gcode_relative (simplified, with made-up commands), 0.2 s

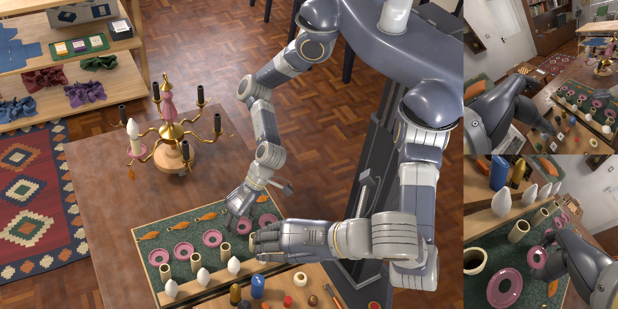R 404 -25 24, 0 0 -100, 97 23 0, 50, tips 15 14 124, 23 78 125, 6 79 125, -10 40 60, -21 40 54. L 486 310 432, -7 -42 -91, -85 50 -16, 96, tips 15 12 123, 21 -106 124, 4 -106 125, -13 -107 122, -28 -104 102. Base. Camera 830 738 1217, -32 -62 -72, -89 45 0

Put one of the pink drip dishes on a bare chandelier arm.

T1 G91 G1 X3.3 Y-9.7 Z30.1 A0.0 B0.0 C0.0 S35.3
T1 M100 (little) -0.2 0.6 -1.1
